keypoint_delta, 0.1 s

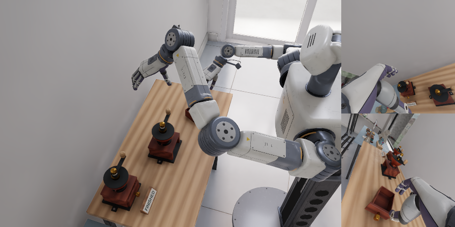R 123 1177 1172, -19 97 -15, -76 -24 -61, 51, tips 15 14 124, 24 80 126, 6 80 125, -10 40 66, -21 39 59. L -109 787 828, 0 100 0, 100 0 -7, 96, tips 15 12 123, 21 -106 124, 4 -106 125, -13 -107 122, -28 -104 102. Base. Camera 1333, -4 76 65, 100 6 0

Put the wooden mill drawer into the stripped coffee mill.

R502545504496500498499499495t500500500i500500500r500500500l500500500 L499501500500499500500499500 B500500500
